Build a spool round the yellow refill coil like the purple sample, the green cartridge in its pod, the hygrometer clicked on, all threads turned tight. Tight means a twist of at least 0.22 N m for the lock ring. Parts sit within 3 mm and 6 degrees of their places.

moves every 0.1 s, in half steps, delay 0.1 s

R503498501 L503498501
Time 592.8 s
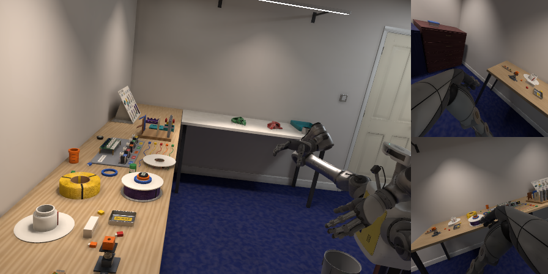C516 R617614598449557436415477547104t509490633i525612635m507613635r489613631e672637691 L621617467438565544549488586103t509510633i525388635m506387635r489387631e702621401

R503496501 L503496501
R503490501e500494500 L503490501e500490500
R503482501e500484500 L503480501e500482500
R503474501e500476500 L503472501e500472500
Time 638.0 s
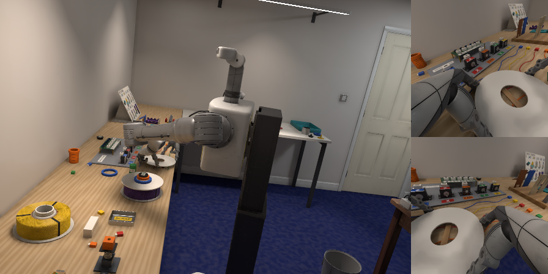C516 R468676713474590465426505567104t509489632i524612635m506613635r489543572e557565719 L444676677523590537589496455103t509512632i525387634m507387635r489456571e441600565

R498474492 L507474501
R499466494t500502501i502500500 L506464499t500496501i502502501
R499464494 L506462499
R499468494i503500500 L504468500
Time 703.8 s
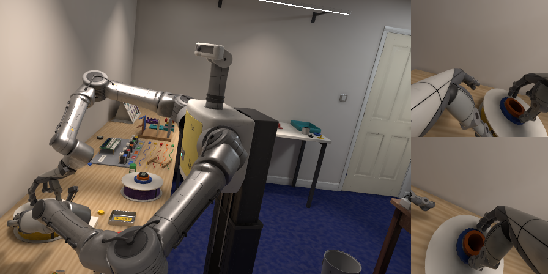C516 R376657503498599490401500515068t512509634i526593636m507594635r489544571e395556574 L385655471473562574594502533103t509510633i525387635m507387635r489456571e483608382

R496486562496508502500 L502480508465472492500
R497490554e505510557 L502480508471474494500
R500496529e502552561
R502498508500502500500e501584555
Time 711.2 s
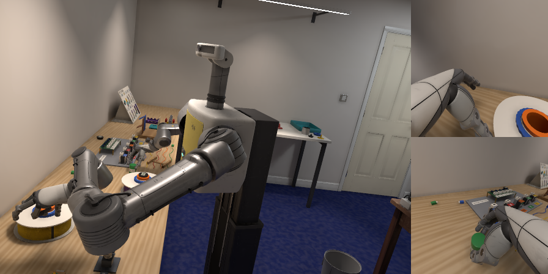C516 R426668643467590470433500574042t514522634i526579636m507580635r489544572e542598657 L385648472455587521571521567103t509510633i525387635m507387635r489456571e458601397

R502498499t500498500i500496500
Rt500501499i499500500m500498499
Rt501508498i499497499m500494498r500500498
Rt501517496i499495498m499492497r500500497
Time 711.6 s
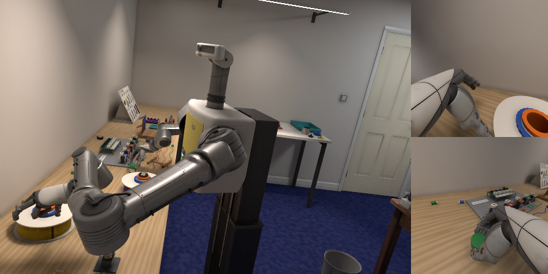C516 R426668643467590470433500574034t514524634i526573635m507576635r489544572e542598657 L385648472455587521571521567103t509510633i525387635m507387635r489456571e458601397

Rt501518496i499493498r500500497
R502494499t501517496m500491497r500500497
R502488499t501516497r500500497
R502476499t501516497r500500497e506506495
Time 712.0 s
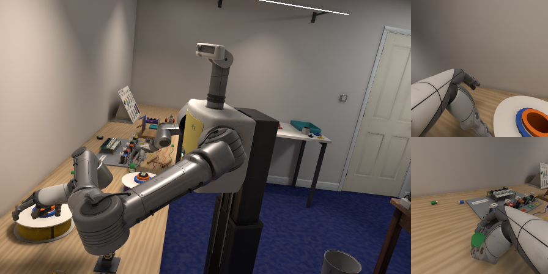C516 R426668643467590470433500574031t515527634i525573635m506575635r489544568e542598657 L385648472455587521571521567103t509510633i525387635m507387635r489456571e458601397

R502458499t501516497r500500497e513510490
R502438499t501516496r500501497e516510488
R504420498t501516496r500501497e517518483
R502412499t501516496r500501497e513532481
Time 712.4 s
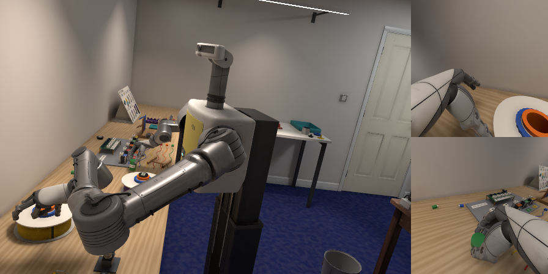C516 R426660643467590471433500574031t515527634i525573635m507575635r489544564e544599656 L385648472455587521571521567103t509510633i525387635m507387635r489456571e458601397

R501412497t501516496e503536483
R501426497t501516496r500501498e498530490
R502448499t500516496e493522494
R502468499t500516496r500502499e495514498
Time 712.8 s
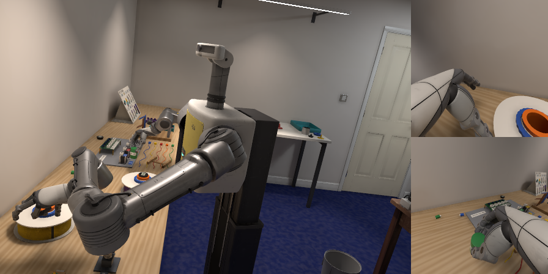C516 R426642643468590471433500574031t515527634i525573635m507575635r489545561e546605652 L385648472455587521571521567103t509510633i525387635m507387635r489456571e458601397

R502484499t500516496m499492498
Rt500516496i500493499
Rt500516496
Rt500516496
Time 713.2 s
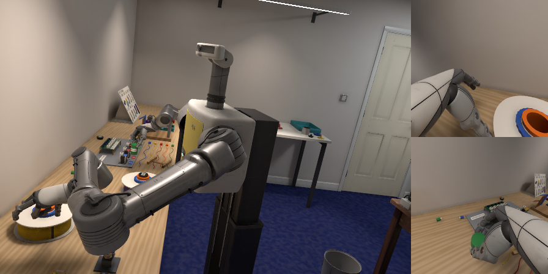C516 R426638643468590470433500574031t515527634i525573635m507575635r489547560e546607652 L385648472455587521571521567103t509510633i525387635m507387635r489456571e458601397

Rt500516496m500491497 B499499501
Rt500516496 B497493503
R504498498t500516496 B494484507
Rt500516496 B490474511
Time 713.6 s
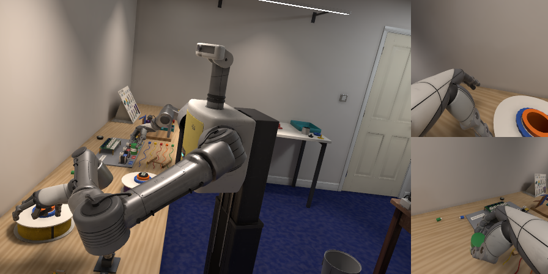C516 R426638643468590471433500574031t515527634i526573635m507575635r489547560e545607653 L386649472455587521571521567103t509510633i525387635m507387635r489456571e459601398

Rt500516496 B486464515
Rt500516496 B482456519
Rt500516496 B480449522
Rt500516496 B478444525
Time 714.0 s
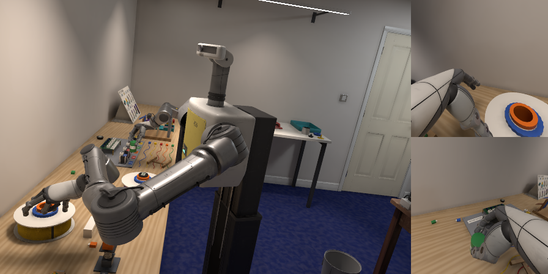C516 R422638654469590469430500571031t515527634i526573635m507575635r489547560e541607669 L389648481454587519568521570103t509510633i525387635m507387635r489456571e465601411

Rt500516496 B476439527
Rt500516496 B475436528
Rt500516496 B475435528
Rt500516496 B475436528
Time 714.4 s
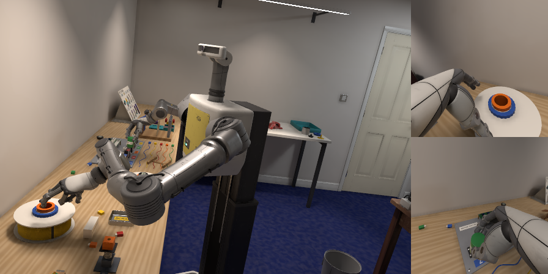C516 R414638673471590467424500565031t515527634i526573635m507575635r489547560e531607696 L394648498452587516563521575103t509510633i525387635m507387635r489456571e476601433

Rt500516496 B476438527
Rt500516496 B477442525
Rt500516496 B479446523
Rt500516496 B482453521
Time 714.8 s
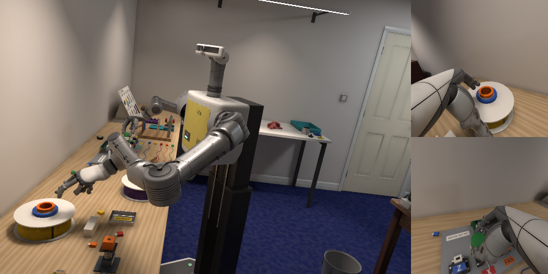C516 R404639692474590464419500559031t515527634i526573635m507575635r489547560e519607724 L398648516451587511556521580103t509510633i525387635m507387635r489456571e485601457

Rt500516496 B485461517
Rt500516496 B487469513
Rt499516496m500492498 B491478509
Rt499516496 B495489505
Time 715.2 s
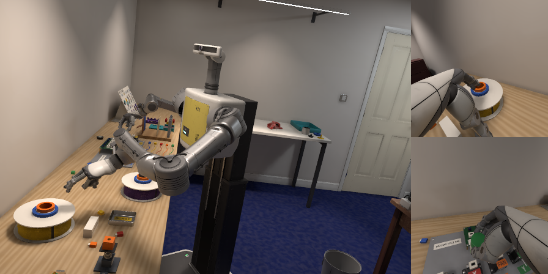C516 R396639704476590463416500555031t515527634i526573635m507575635r489547560e509607742 L400648528451587509552521583103t509510633i525387635m507387635r489456571e490601474

Rt499516496
Rt499516496
Rt499516496
Rt499516496
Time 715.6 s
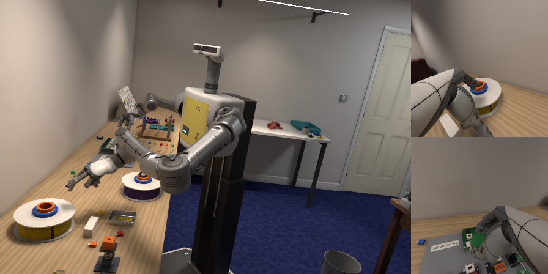C516 R395638705476590463416500554031t515527634i526573635m507575636r489547560e508607745 L401648529451587509551521583103t509510633i525387635m507387635r489456571e491601476

Rt499516496
Rt499516496
Rt499516496
Rt499516496
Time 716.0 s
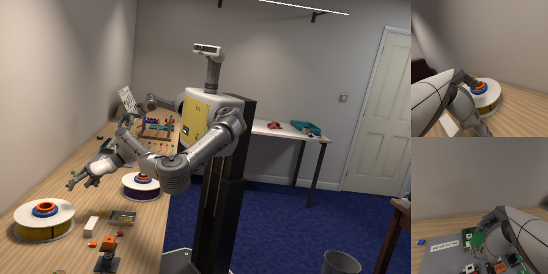C516 R395639706476590463416500554031t515527634i526573635m507575636r489547560e508607745 L400648530451587508551521583103t509510633i525387635m507387635r489456571e490601477

Rt499516496
Rt499516496
R502498499t499516496 L504498498
R497498493t499516496e488514497 L509496491
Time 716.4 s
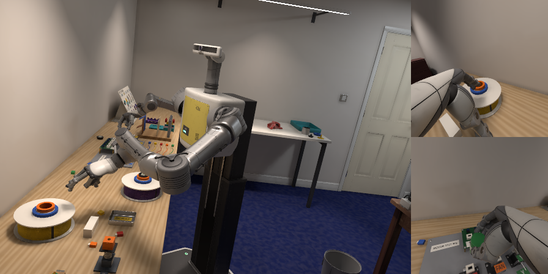C516 R395639705476590463416500554031t515527634i526573635m507575636r489547560e508607745 L400648529451587509551521583103t509510633i525387635m507387635r489456571e490601476

R490496483t499516496e475530494 L515494480
R478496468500498500500t499516496e455544493 L524490462
R468498455t499516496e435540497 L534486446
R454498440500498500500t499516496e410528502 L544484433
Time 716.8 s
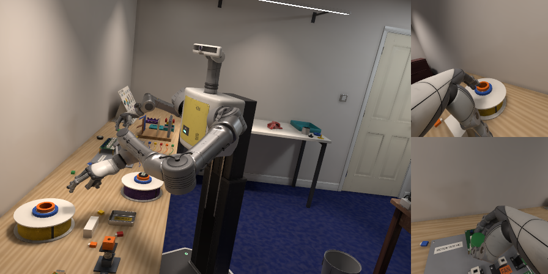C516 R391639701477590462416501554031t515527634i526573635m507575636r489547560e503612744 L404647524451587508551521583103t509510633i525387635m507387635r489456571e494599473

R446496426500496500500t499516496e390514505 L550482423
R443496416t499516496e377500507 L553480420
R444496409503496501500t499516496e373502498 L553480420
R451496404501496502500t499516496e375512483 L553480420
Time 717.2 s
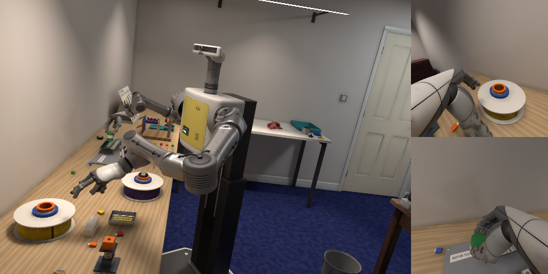C516 R380639685478590462415501552031t515527634i526573635m507575636r489547560e482616744 L414643508451587509551521583103t509510633i525387635m507387635r489456571e511592464

R460496400500496500500t499516496e379516473 L551480421
R471496396500496500500t499516496e384520464 L546482428
R479496393499496503500t499516496e389522452 L540484439
R485498392498496501500t499516496e394524444 L531488457
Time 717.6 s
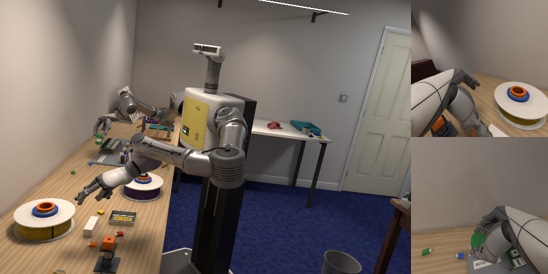C516 R371639663478590462413500549031t515527634i526573635m507575636r489547560e456619739 L424640492451587509551521583103t509510633i525387635m507387635r489456571e529582459

R488496389498496501500t499516496e395526432 L520492473
R489496388498496501500t499516496e400530423 L509496487
R489498388498494501500t499516496e399514421
R489498388t499516496e393484431
